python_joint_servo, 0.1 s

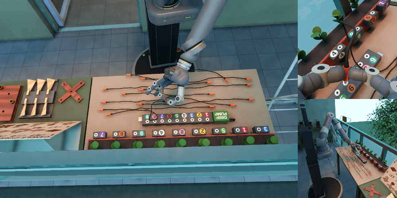R joints -51 42 -48 134 55 -26 131, 602 -102 178, 61 -54 -58, -78 -53 -33, 3, tips 0 -16 157, 30 95 176, 0 11 160, -30 94 176. Torso joints 741. Base. Camera 961 -172 1009, -42 0 -91, 13 99 -7
arm.servo_j([-0.894, 0.730, -0.838, 2.333, 0.955, -0.450, 2.292])
arm.gripper.move(0.003)
arm.move_thumb(0.000, -0.016, 0.157)
arm.move_index(0.030, 0.095, 0.176)
arm.move_middle(0.000, 0.011, 0.160)
arm.move_ring(-0.030, 0.094, 0.176)
torso.move(0.741)
base.move(0.000, 0.000, 0.000)

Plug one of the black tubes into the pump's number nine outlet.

arm.servo_j([-0.853, 0.840, -0.839, 2.351, 0.946, -0.619, 2.374])
arm.gripper.move(0.000)
arm.move_thumb(0.000, 0.001, 0.147)
arm.move_index(0.030, 0.095, 0.177)
arm.move_middle(0.000, -0.014, 0.142)
arm.move_ring(-0.030, 0.095, 0.176)
